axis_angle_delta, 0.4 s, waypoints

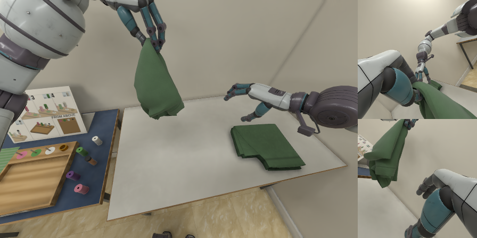R 577 -194 314, 32 37 -87, 59 64 49, 90, tips 22 3 153, 30 113 155, 6 114 154. L 602 130 524, -10 -42 -90, 23 87 -43, 0, tips 21 -45 154, 25 -65 155, 6 -62 153. Base. Camera 193 8 660, 65 7 -76, 11 -99 0

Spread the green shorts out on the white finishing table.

right position: -0.2 0.5 -0.8; rotation: 0.19 -0.52 0.84 2.7; gripper: 9.1; thumb: 0.0 -0.1 -0.1; middle: 0.0 0.0 0.0
left position: -0.1 0.4 0.3; rotation: 0.12 -0.02 -0.99 5.1; thumb: 0.4 -2.9 -1.1; index: 0.4 2.0 -0.9; middle: 0.1 0.7 -0.3
base: 0.0 0.0 0.0
